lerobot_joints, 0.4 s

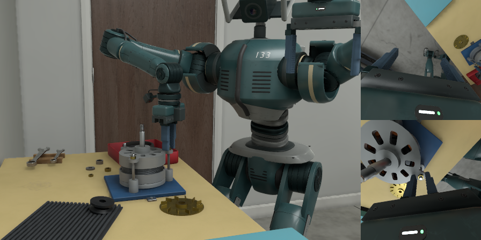R joints 110 35 -112 123 -82 73 163, 355 -110 118, 1 0 -100, -98 -19 -1, 23. L joints 141 52 -122 83 -62 104 -154, 455 352 356, 0 0 -100, 0 -100 0, 110. Torso joints 356. Base. Camera 1206 612 381, -77 -61 -17, -62 78 1
{"right_j1.pos": 109.6, "right_j2.pos": 35.2, "right_j3.pos": -112.1, "right_j4.pos": 123.0, "right_j5.pos": -82.4, "right_j6.pos": 72.9, "right_j7.pos": 162.9, "right_grip.pos": 21, "left_j1.pos": 141.0, "left_j2.pos": 51.9, "left_j3.pos": -122.1, "left_j4.pos": 83.0, "left_j5.pos": -62.1, "left_j6.pos": 103.9, "left_j7.pos": -154.1, "left_grip.pos": 100, "t1.pos": 355.9, "forward.pos": 0.0, "left.pos": 0.0, "turn_left.pos": 0.0}

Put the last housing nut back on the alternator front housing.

{"right_j1.pos": 115.3, "right_j2.pos": 36.4, "right_j3.pos": -107.4, "right_j4.pos": 122.4, "right_j5.pos": -74.2, "right_j6.pos": 78.0, "right_j7.pos": 150.8, "right_grip.pos": 21, "left_j1.pos": 141.0, "left_j2.pos": 52.0, "left_j3.pos": -122.1, "left_j4.pos": 83.1, "left_j5.pos": -62.1, "left_j6.pos": 103.8, "left_j7.pos": -154.1, "left_grip.pos": 100, "t1.pos": 356.2, "forward.pos": -0.1, "left.pos": 0.0, "turn_left.pos": 0.0}
